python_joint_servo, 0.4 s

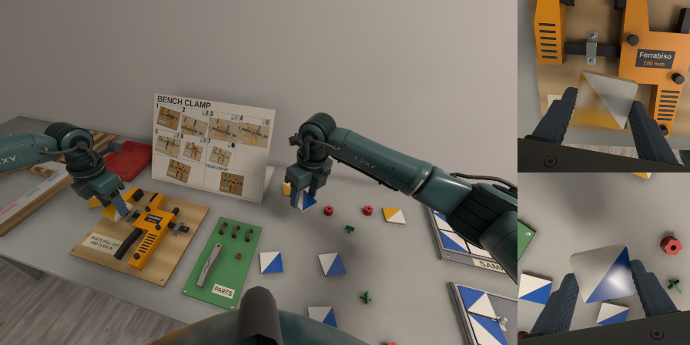R joints 65 26 -69 84 -113 96 18, 510 -121 119, 0 0 -100, 56 -83 0, 55. L joints 88 61 -105 87 -90 74 1, 484 379 114, 0 1 -100, -44 -90 0, 55. Torso joints 490. Base. Head 0 42. Camera 113 0 574, 74 0 -68, 0 -100 0
right.servo_j([1.132, 0.454, -1.199, 1.470, -1.980, 1.684, 0.317])
right.gripper.move(0.055)
left.servo_j([1.543, 1.058, -1.827, 1.525, -1.575, 1.297, 0.013])
left.gripper.move(0.055)
torso.move(0.490)
base.move(0.000, 0.000, 0.000)
head.move(-0.002, 0.741)

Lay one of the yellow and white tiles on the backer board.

right.servo_j([1.133, 0.455, -1.198, 1.471, -1.978, 1.685, 0.318])
right.gripper.move(0.045)
left.servo_j([1.556, 0.881, -1.840, 1.646, -1.602, 1.296, 0.141])
left.gripper.move(0.045)
head.move(-0.003, 0.740)
